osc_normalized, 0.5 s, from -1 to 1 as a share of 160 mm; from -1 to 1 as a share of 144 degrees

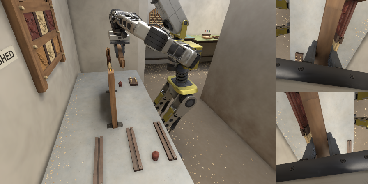R 433 -64 427, -1 0 -100, -100 -1 1, 26. L 432 76 427, -1 1 -100, 100 0 -1, 26. Base. Camera 509 930 695, -19 -83 -53, -98 21 3

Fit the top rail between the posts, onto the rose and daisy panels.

[0.374, -0.001, 0.051, 0.000, 0.000, 0.000, 0.99, 0.371, 0.004, 0.051, 0.000, 0.000, 0.000, 0.71, 0.000, 0.000, 0.000]
